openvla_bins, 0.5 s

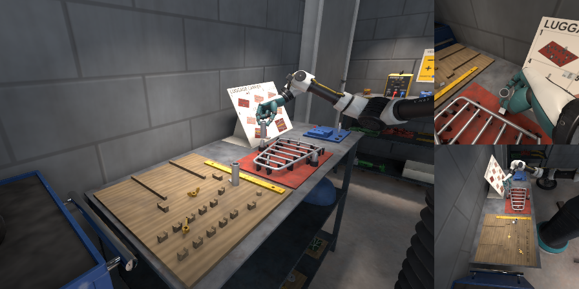R 200 -93 955, -24 95 -19, -89 -15 43, 10, tips 15 30 124, 15 64 125, 6 45 62, -10 43 56, -22 42 51. Base. Camera 393, -2 -93 -36

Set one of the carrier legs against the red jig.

127 132 130 116 114 136 0 128 128 128 128 128 128 128 128 128 128 128 128 128 128 128 128 128 128
